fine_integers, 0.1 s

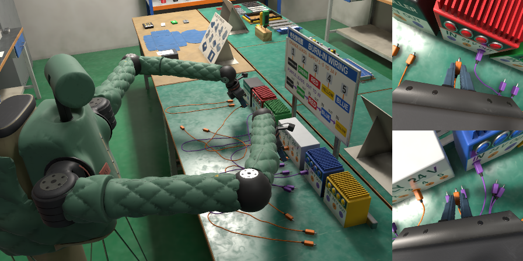R 820 213 76, 42 1 -91, 3 -100 1, 13. L 710 697 77, 39 16 -91, 36 -93 0, 13. Camera 517 -1076 1024, -3 85 -52, 100 -1 -7
81997,21340,7604,-30688,-458,-6683,1280,70962,69736,7691,-29360,-5519,-6524,1281

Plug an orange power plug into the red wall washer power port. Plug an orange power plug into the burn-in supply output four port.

82477,25545,7576,-30193,-2601,-6691,0,72506,69896,7657,-29875,-3871,-6740,0
